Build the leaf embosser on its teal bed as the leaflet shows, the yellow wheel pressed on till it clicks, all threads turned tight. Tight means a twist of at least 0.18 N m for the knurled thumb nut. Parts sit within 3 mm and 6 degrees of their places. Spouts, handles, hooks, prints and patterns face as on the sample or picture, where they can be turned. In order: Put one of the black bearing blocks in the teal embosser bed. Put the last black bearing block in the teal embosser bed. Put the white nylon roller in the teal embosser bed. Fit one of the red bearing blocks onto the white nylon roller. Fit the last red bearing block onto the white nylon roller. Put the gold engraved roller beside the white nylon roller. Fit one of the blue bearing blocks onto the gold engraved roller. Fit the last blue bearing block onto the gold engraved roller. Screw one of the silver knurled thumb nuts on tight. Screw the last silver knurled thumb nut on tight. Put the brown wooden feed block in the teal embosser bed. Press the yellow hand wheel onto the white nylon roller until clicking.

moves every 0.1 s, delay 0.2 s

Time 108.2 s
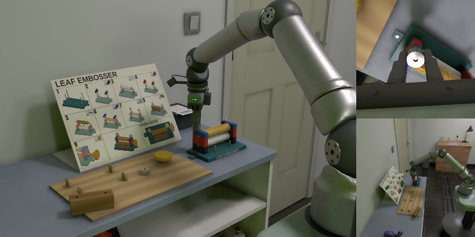C519 R517621581500600500528500596025e565525514

R500499500500554500500
R500499500500554500500
R500499500500554501500
R500499500500554501500
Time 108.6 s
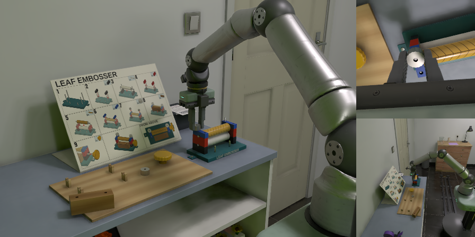C519 R517621581501600500594500534025e558524510

R500499500500554500500
R500499500500554500500
R500499500501554500500
R500499500501554500500
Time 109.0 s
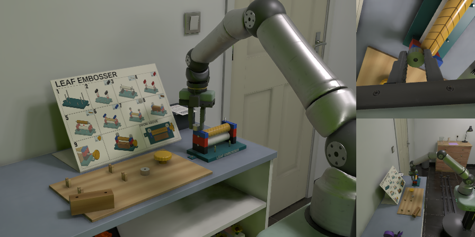C519 R517621581500600499589500454025e552524507

R500499500500554500500
R500499500500554500500
R500499500501554500500
R500499500500554500500e490502494
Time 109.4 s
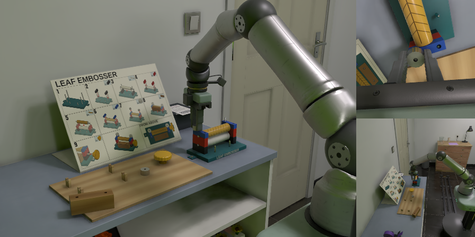C519 R517621581500600499525500403025e546525504

R500499500500552500500
R500499500500544500500
R500499500500534500500
R500499500500519500500
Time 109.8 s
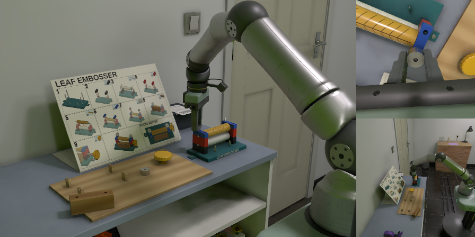C519 R517621581500600500455500411025e542526502

R500499500500506500500
hold
hold
hold
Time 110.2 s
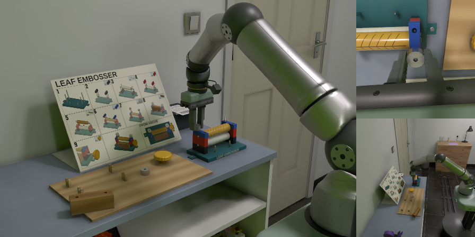C519 R517621581500600500429500430025e540526501

hold
R500498500
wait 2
R500498500500487500511
R500498500500471500500
R501499499500459500500
R500501499500451500500
R500501500500448500500
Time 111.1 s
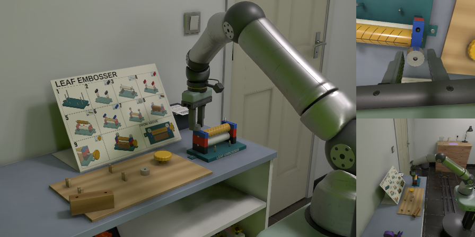C519 R517621581500600500446500416036e541526502

R500500500500447500500
R500500500500448500500
R500500500500448500500
R500500500500447500500
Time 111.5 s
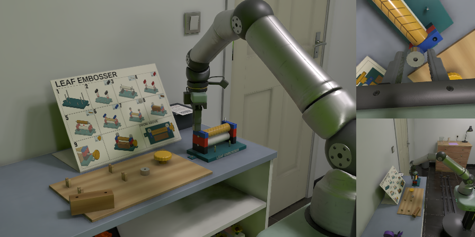C519 R517621581500600500530500405036e548524505

R500500500500447500500
R500500500500447500500
R500500500500447500500
R500500500500447500500
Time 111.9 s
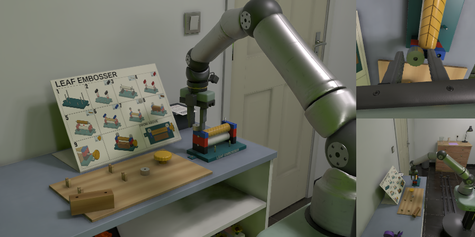C519 R517621581500600500590500457036e553523508

R500500500500447500500e516501508
R500501500500447500500
R501500500500447500500
R500500500500447500500
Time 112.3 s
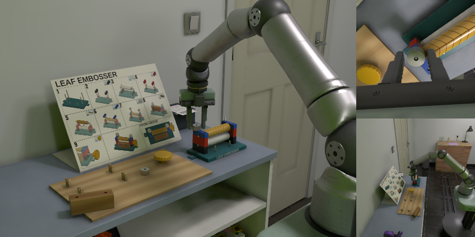C519 R517621581500600500596500527036e558523510

R500500500500447500500
R500500500500448500500
R500500500500448500500
R500500500500447500500
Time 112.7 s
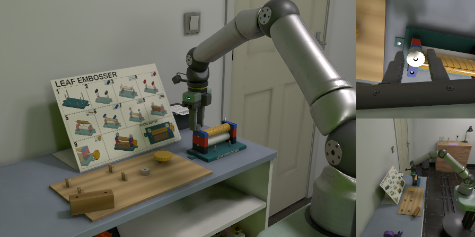C519 R517621581500600500546500589036e564524514

R500500500500447500500
R500500500500447500500
R500500500500447500500
R500500500500447500500e515507508
